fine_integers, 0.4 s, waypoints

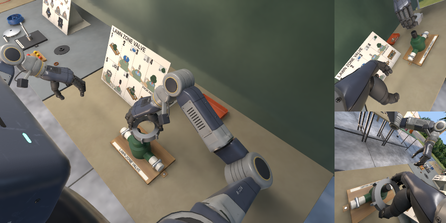R 410 59 207, -1 0 -100, -27 96 0, 89, tips 15 -5 124, 21 99 125, 4 99 125, -12 100 121, -28 94 107. L 429 396 218, 0 0 -100, -65 76 0, 60, tips 15 -9 124, 23 -84 125, 7 -84 126, -10 -40 66, -21 -39 60. Base. Camera 57 -209 831, 56 28 -78, 41 -91 -4
41003,5868,20747,4349,-31044,53,8854,1531,-469,12426,2089,9917,12515,384,9852,12534,-1240,10030,12123,-2792,9434,10734,42897,39644,21821,-10958,29396,51,5991,1478,-901,12422,2340,-8374,12518,662,-8412,12553,-976,-4033,6629,-2113,-3893,5967,0,0,0

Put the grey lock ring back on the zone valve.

40897,10718,17830,5801,-30886,-36,7484,1471,3310,12329,2014,7849,12717,404,8857,12528,-1234,9422,12212,-2787,9489,10724,42896,39598,21813,-10947,29421,-19,6026,1523,-826,12454,2338,-8392,12518,665,-8406,12557,-983,-3972,6561,-2090,-3888,5963,9,-21,-1
